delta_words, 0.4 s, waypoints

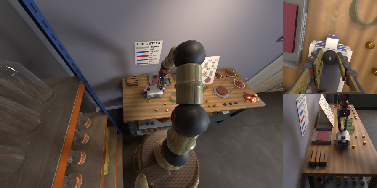R 192 811 624, 0 100 0, 33 0 -94, 32. Base. Camera 927, 0 83 55, 100 0 0

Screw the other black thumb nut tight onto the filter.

R right 0 cw 51 close 10 B500500500
